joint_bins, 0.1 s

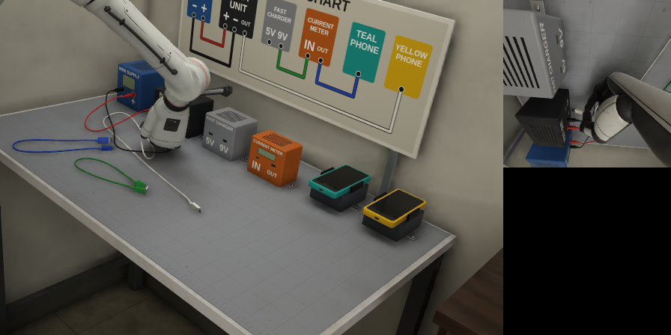R joints 0 40 91 30 69 54, 690 220 57, 14 96 -23, -16 -21 -96, 0, tips 24 57 155, 26 78 157, 9 64 91, -14 61 81, -31 59 73. Torso joints 460. Base. Camera 170 -1178 674, 45 78 -44, 89 -44 14

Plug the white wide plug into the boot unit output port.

128 128 128 130 126 127 0 128 128 128 128 128 128 128 128 128 128 128 128 128 128 128 128 128 128 128
